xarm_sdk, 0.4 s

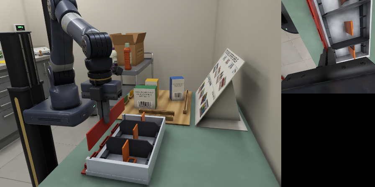R 435 -376 982, 0 0 -100, 100 -5 0, 3. Base. Camera 668 -911 1254, -20 93 -32, 98 20 -3
arm.set_servo_cartesian([434.9, -376.2, 981.9, 179.8, 0.1, 87.1])
arm.set_gripper_position(23)
base.move(0.0, 0.0, 0.0)

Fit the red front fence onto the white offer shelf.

arm.set_servo_cartesian([435.0, -375.6, 969.5, 179.8, 0.1, 87.1])
arm.set_gripper_position(0)
